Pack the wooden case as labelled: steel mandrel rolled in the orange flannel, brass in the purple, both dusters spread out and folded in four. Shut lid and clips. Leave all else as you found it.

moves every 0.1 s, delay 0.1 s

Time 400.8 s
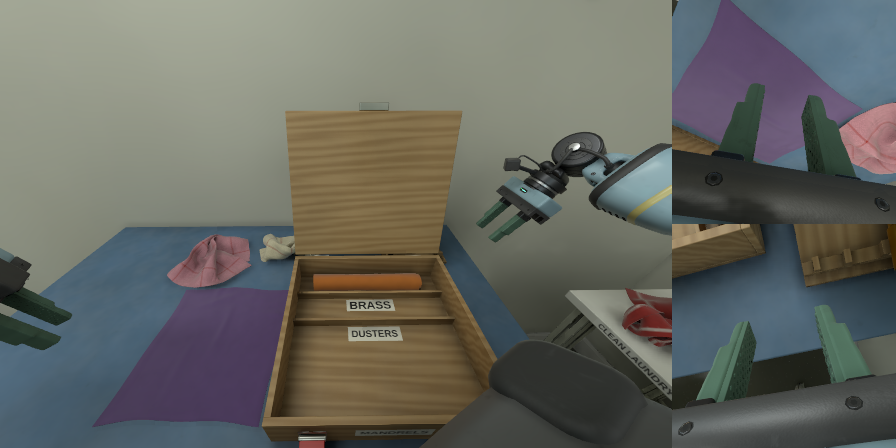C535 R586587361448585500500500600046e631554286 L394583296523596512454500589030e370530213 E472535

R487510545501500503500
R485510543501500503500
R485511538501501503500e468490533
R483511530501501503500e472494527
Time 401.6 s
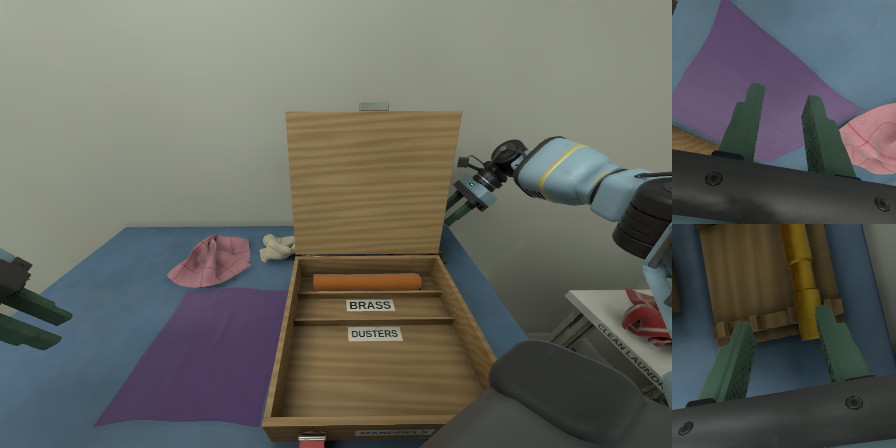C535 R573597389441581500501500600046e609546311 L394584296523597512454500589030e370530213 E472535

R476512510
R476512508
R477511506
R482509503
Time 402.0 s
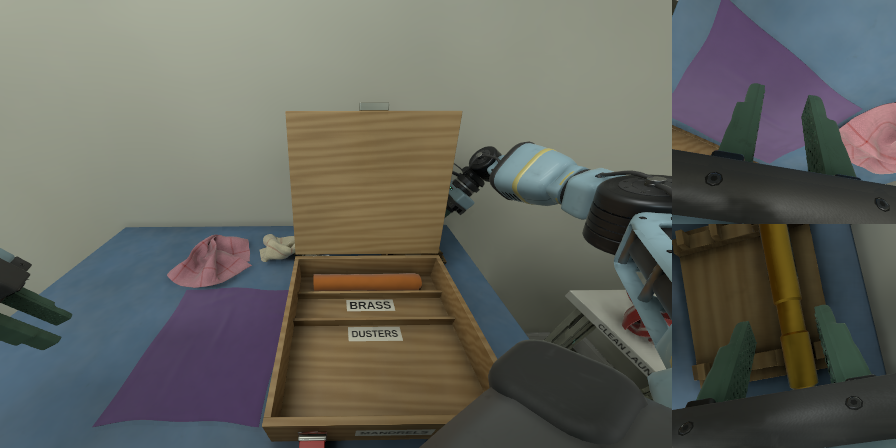C535 R561602393441581500501500600046e601548317 L394583296523597512454500589030e370530213 E472535

R487506501
R493503500
hold
R500500500
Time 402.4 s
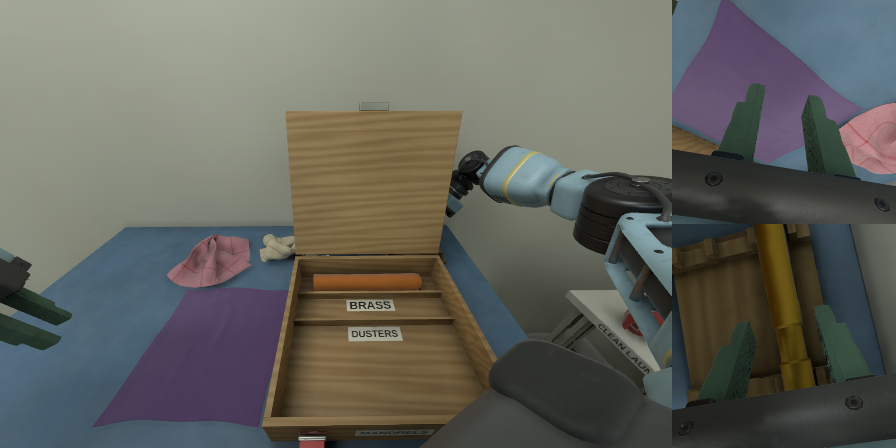C535 R558604393441581500501500600046e600548318 L394583296523596512454500589030e370530213 E472535

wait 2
R499502500
R497504500
R494507500
R492510499
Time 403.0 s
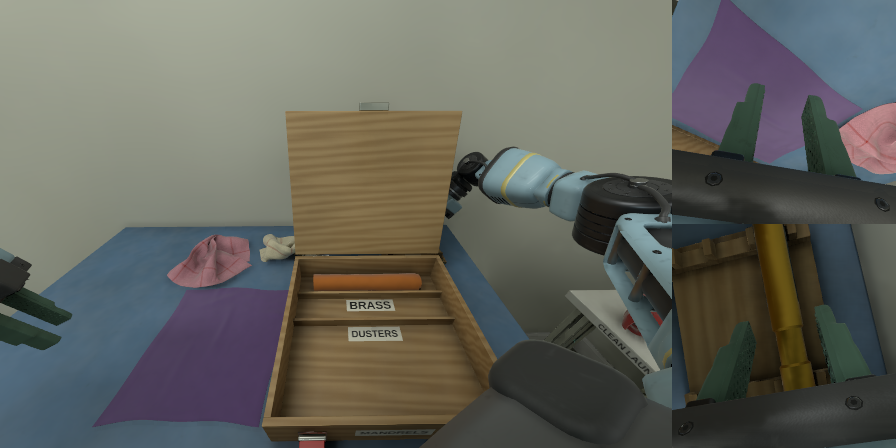C535 R557605393441581500501500600046e600549318 L394583296523596512454500589030e370530213 E472535

R492512499
R492511500
R492511500
R493511500
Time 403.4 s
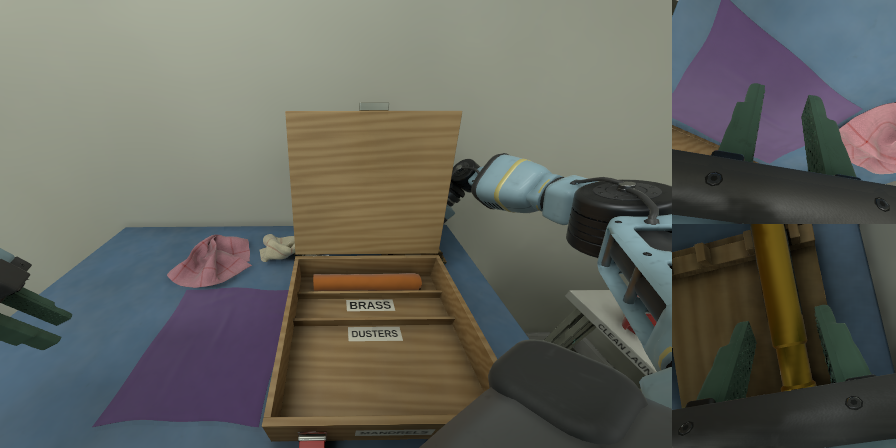C535 R553610393441581500501500600046e599550319 L394583296523596512454500589030e370530213 E472535

R495508500
R496505500
hold
R499501500
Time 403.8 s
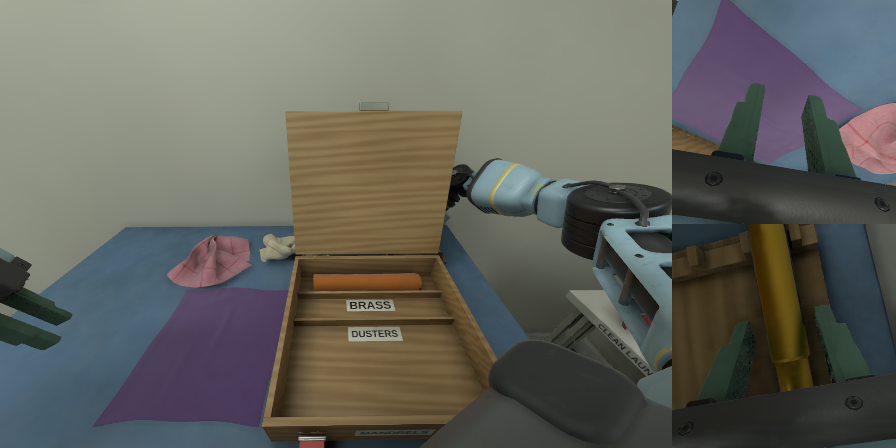C535 R551613393441581500501500600046e598552319 L394583296523596512454500589030e370530213 E472535

hold
hold
R500500500500500500460
R500500500500500500460
R500500500500500500460
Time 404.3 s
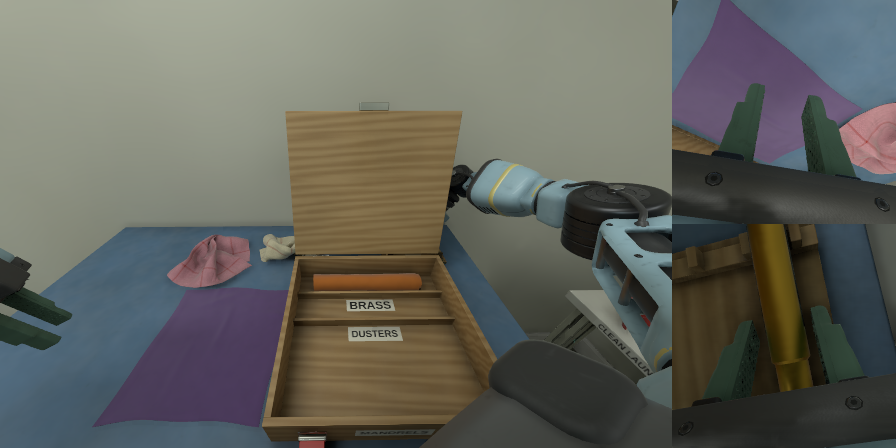C535 R551613393441581500501500600027e598552319 L394583296523596512454500589030e370530213 E472535

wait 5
R500498500
R501495500
R502490500
R502486500
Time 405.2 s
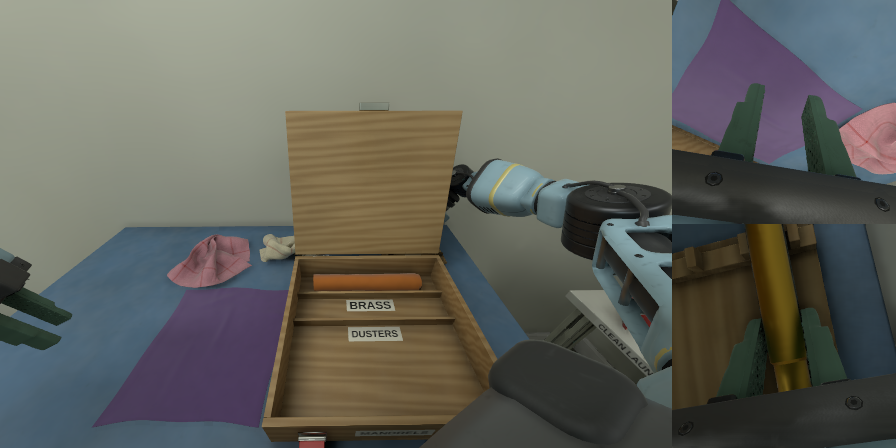C535 R551613393442581500501501600027e598552319 L394583296523597512454500589030e370530213 E472535

R502485500
R503484500
R502487500
R501491500
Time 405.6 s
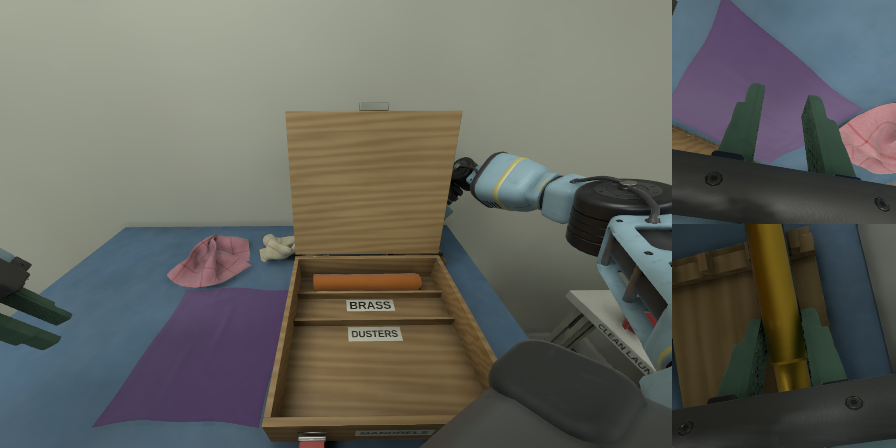C535 R552608393442581500501500600027e599550319 L394583296523596512454500589030e370530213 E472535

hold
hold
hold
R506498499
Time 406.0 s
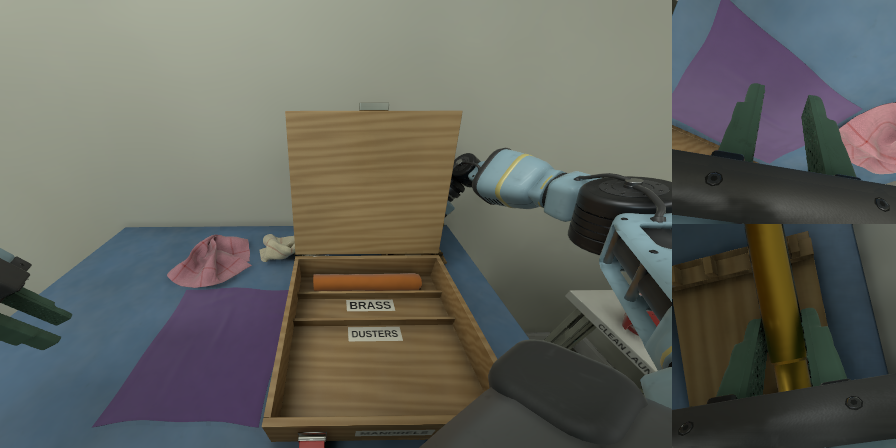C535 R552606393442581500501500600027e599549318 L394583296523596512454500589030e370530213 E472535

R512496499
R520495498500500501500
R524494497
R528493496e510496493
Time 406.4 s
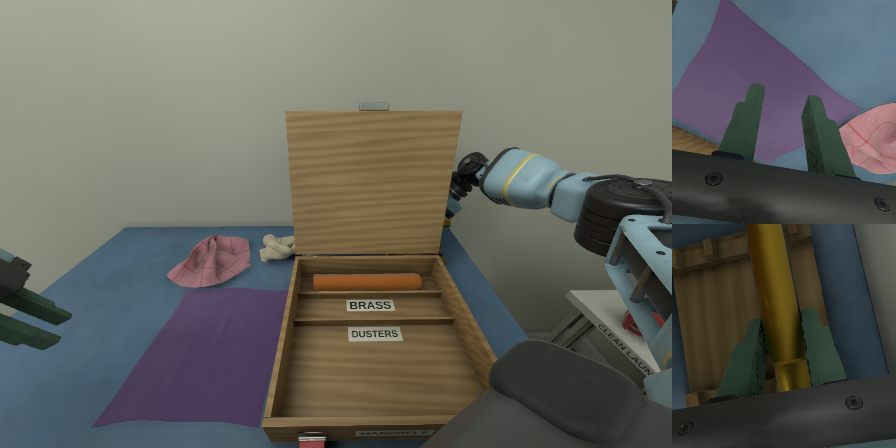C535 R559605392441581500501500600027e601549317 L394583296523596512454500589030e370530213 E472535

R530491495
R530491494
R531492492
R532490490
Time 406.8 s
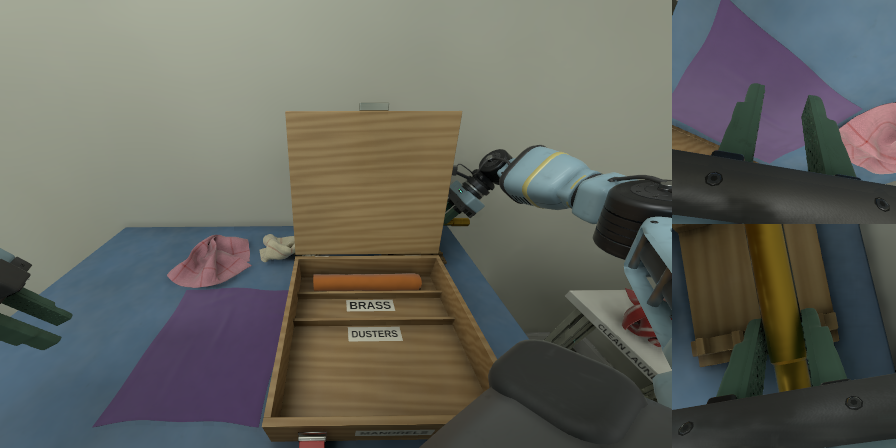C535 R571602390441581500501500600027e605548314 L394584296523596512454500589030e370530213 E472535

R534489487
R534488484
R531488481
R525489479
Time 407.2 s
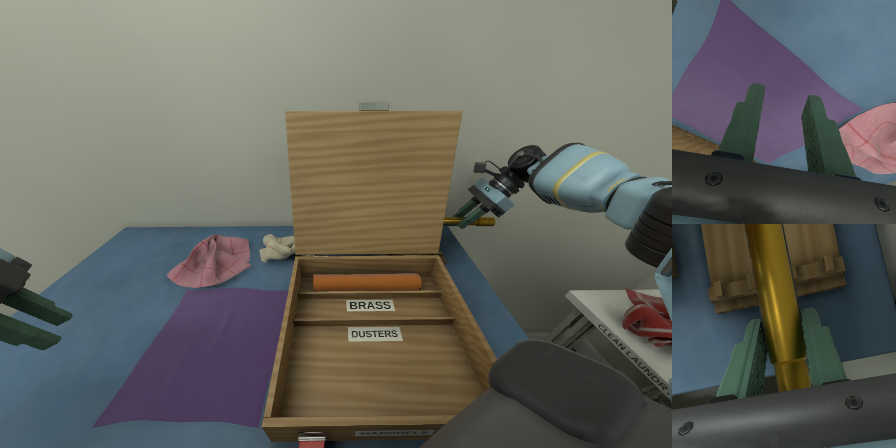C535 R586598384441581500501500600027e613548309 L394584296523596512454500589030e370530213 E472535

R517489477
R509489473
R503490468
R501491462
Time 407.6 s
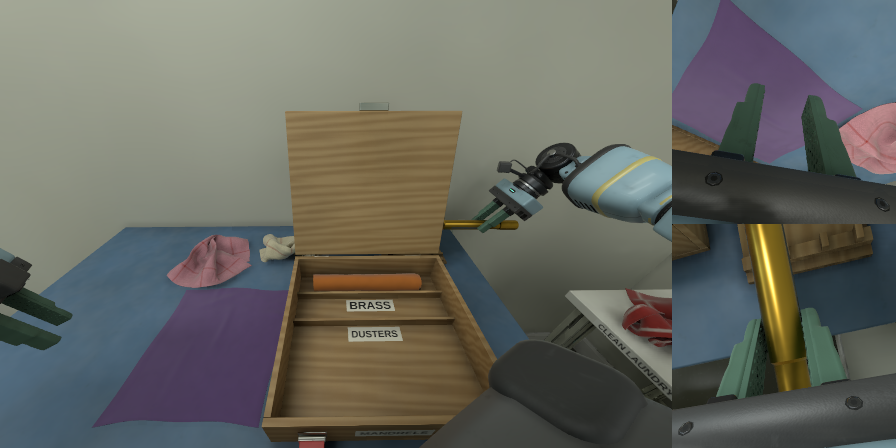C535 R592594373441581501501500600027e623549298 L394584296523596512454500589030e370530213 E472535

R500490458499500501500
R500490457e519518463
R500491458e516519464
R499492463500499501500e511518471
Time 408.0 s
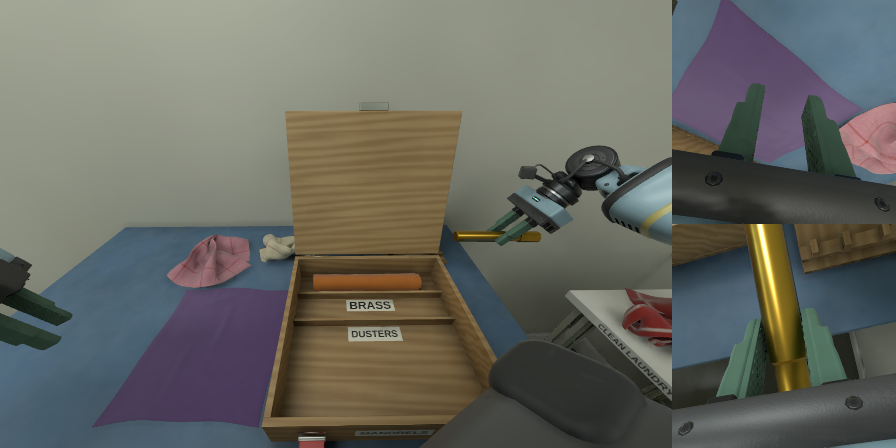C535 R593590353442581501501500600027e635558278 L394583296523596512454500589030e370530213 E472535

R498492467499498501500
R490492471499496501500
R481493473500494501500
R471492475500494501500
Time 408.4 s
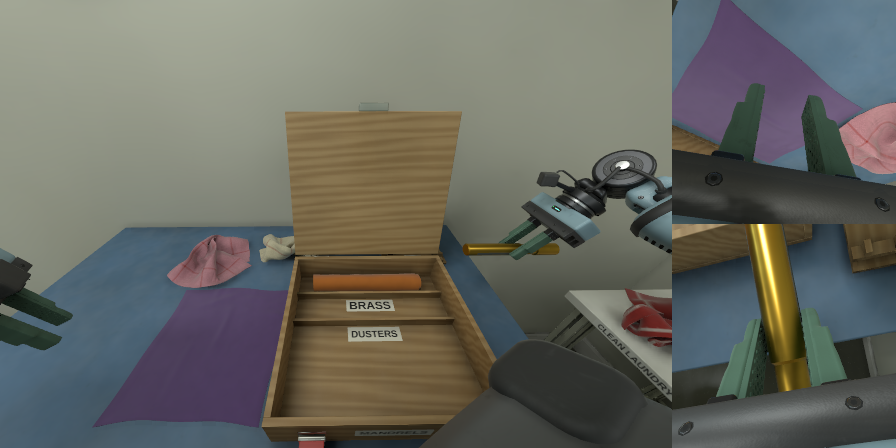C535 R588588340441581498496500600027e637563269 L394584296523596512454500589030e370530213 E472535

R463492476499494500500
R455493478500494500500e499499504
R451494480500494501500e497498510
R450494484500494501500e496495515
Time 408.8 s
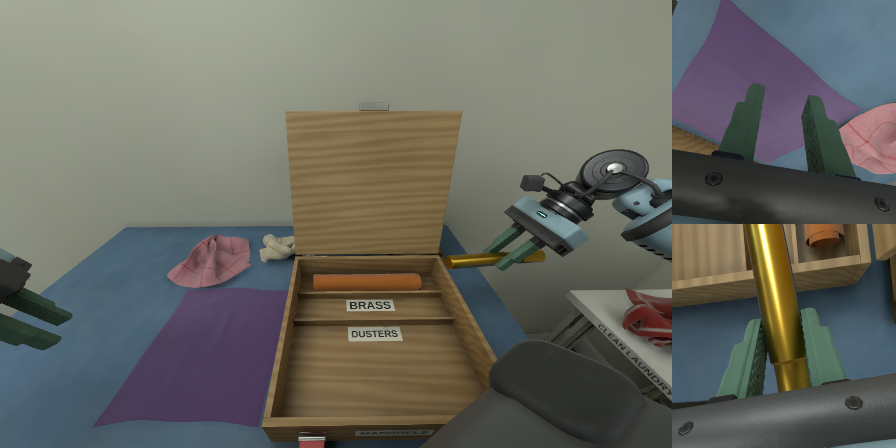C535 R570585330442581493487500599027e637562270 L394583296523597512454500589030e370530213 E472535

R450495488500494501500e493491522
R452497493500494500500
R455497497500495500500
R457498499500495501500
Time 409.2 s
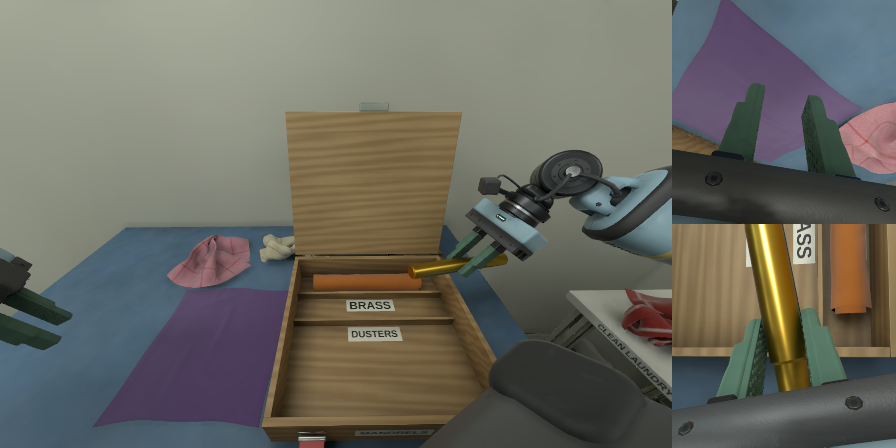C535 R549585326443581488479500598027e634557281 L394584296523597512454500589030e370530213 E472535

R458497501500495501500
R458498501500495500500
R458498501500495500500
R457498501500495501500
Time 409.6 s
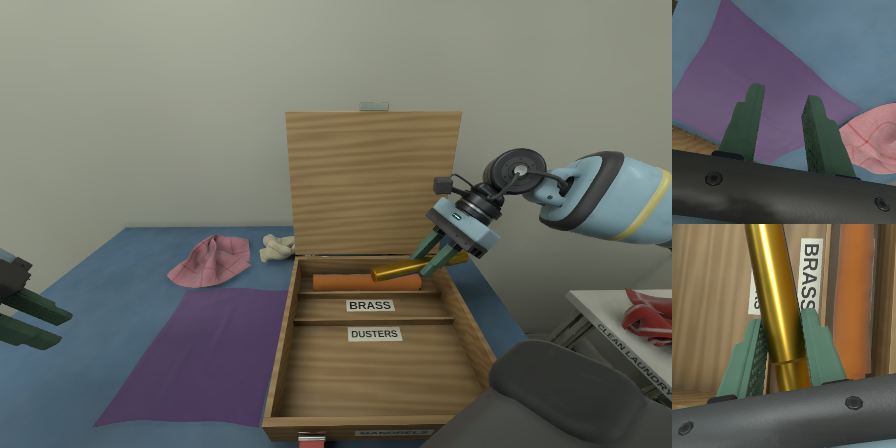C535 R531584326444581483471500596027e626549295 L394584296523597512454500589030e370530213 E472535

R457498502500496501500
R457498502500496500500
R457498503501495500500e466482530
R456498503501495501500e464483528
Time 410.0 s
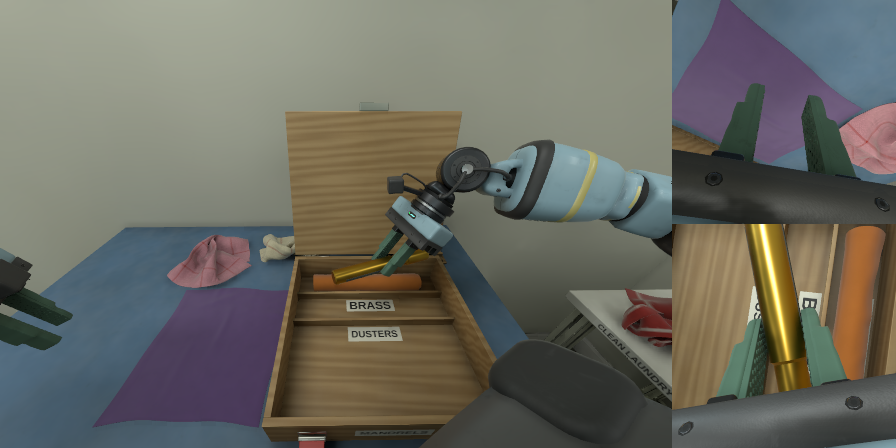C535 R515584326445581479465501594027e617544305 L394584296523597512454500589030e370530213 E472535

R456498503500496501500e462485526
R456498503500496500500
R456498504501495500500
R459498504501496501500
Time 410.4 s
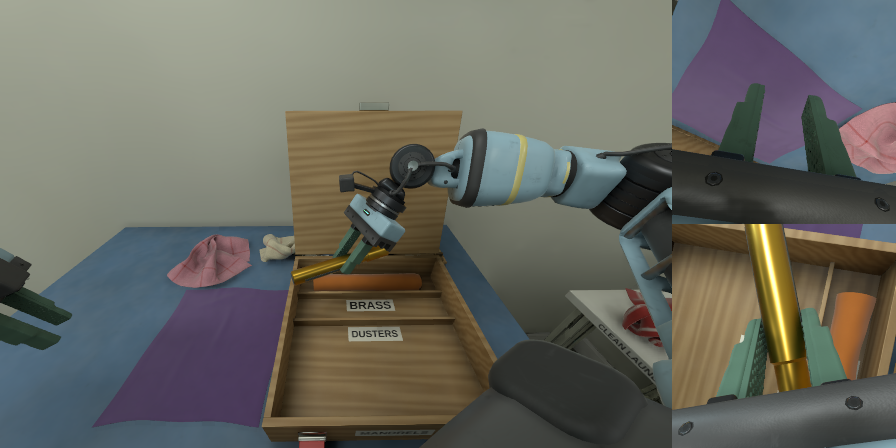C535 R494584328447581475458500591027e596537319 L394583296523597512454500589030e370530213 E472535

R463498503500496501500
R472498503
R480498503500498500500
R490498502
